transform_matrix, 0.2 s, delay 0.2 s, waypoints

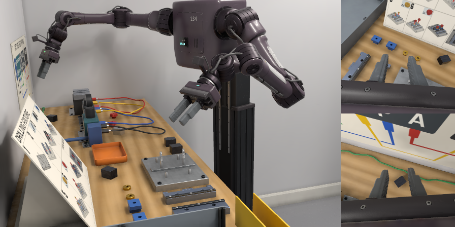R 573 -548 1073, 48 0 -88, -1 -100 0, 34. L 522 418 1058, 82 0 -58, 0 -100 0, 34. Base. Camera 1150 1250 1358, -57 -78 -26, -80 59 -4
right matrix: 0.876 -0.011 0.482 0.573 -0.010 -1.000 -0.004 -0.548 0.482 -0.001 -0.876 1.073; gripper: 0.034
left matrix: 0.579 0.004 0.816 0.522 0.004 -1.000 0.002 0.418 0.816 0.002 -0.579 1.058; gripper: 0.034
base: 0.000 0.000 0.000

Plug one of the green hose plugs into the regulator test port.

right matrix: 0.875 -0.018 0.483 0.576 -0.017 -1.000 -0.007 -0.534 0.483 -0.002 -0.876 1.078; gripper: 0.040
left matrix: 0.577 0.004 0.816 0.520 0.006 -1.000 0.001 0.419 0.816 0.004 -0.577 1.059
base: -0.001 0.000 0.000
